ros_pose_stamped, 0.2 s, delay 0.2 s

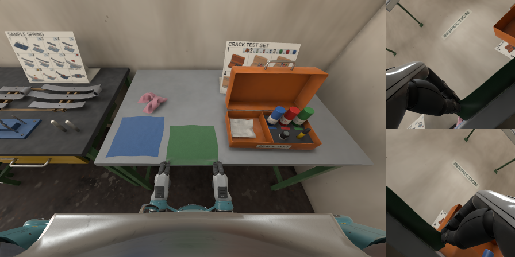R 321 -96 853, 90 0 -44, 44 0 90, 0, tips 12 42 124, 18 50 125, 4 49 126. L 322 111 853, 90 0 -44, -44 0 -90, 0, tips 14 -44 125, 20 -52 126, 4 -47 126. Base. Head 0 54. Camera 126 0 1399, 58 0 -81, 0 -100 0
right_pose: {position: {x: 0.3215, y: -0.0957, z: 0.8534}, orientation: {x: 0.599, y: 0.600, z: 0.376, w: 0.375}}
right_gripper: {position: 0.0000}
right_thumb: {thumb_x: 0.0120, thumb_y: 0.0417, thumb_z: 0.1244}
right_index: {index_x: 0.0175, index_y: 0.0495, index_z: 0.1251}
right_middle: {middle_x: 0.0042, middle_y: 0.0487, middle_z: 0.1258}
left_pose: {position: {x: 0.3222, y: 0.1111, z: 0.8529}, orientation: {x: -0.600, y: 0.600, z: -0.374, w: 0.375}}
left_gripper: {position: 0.0000}
left_thumb: {thumb_x: 0.0143, thumb_y: -0.0436, thumb_z: 0.1251}
left_index: {index_x: 0.0201, index_y: -0.0518, index_z: 0.1260}
left_middle: {middle_x: 0.0044, middle_y: -0.0473, middle_z: 0.1256}
base: {forward: 0.0000, left: 0.0000, turn_left: 0.000}
head: {pan: 0.001, tilt: 0.948}

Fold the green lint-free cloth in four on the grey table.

right_pose: {position: {x: 0.3469, y: -0.0953, z: 0.8941}, orientation: {x: 0.640, y: 0.640, z: 0.300, w: 0.300}}
right_thumb: {thumb_x: 0.0174, thumb_y: 0.0626, thumb_z: 0.1153}
right_index: {index_x: 0.0192, index_y: 0.0356, index_z: 0.1194}
right_middle: {middle_x: 0.0049, middle_y: 0.0422, middle_z: 0.1222}
left_pose: {position: {x: 0.3468, y: 0.1112, z: 0.8939}, orientation: {x: -0.640, y: 0.639, z: -0.301, w: 0.302}}
left_thumb: {thumb_x: 0.0176, thumb_y: -0.0665, thumb_z: 0.1158}
left_index: {index_x: 0.0195, index_y: -0.0353, index_z: 0.1192}
left_middle: {middle_x: 0.0049, middle_y: -0.0399, middle_z: 0.1214}
base: {forward: 0.0000, left: -0.0001, turn_left: 0.000}
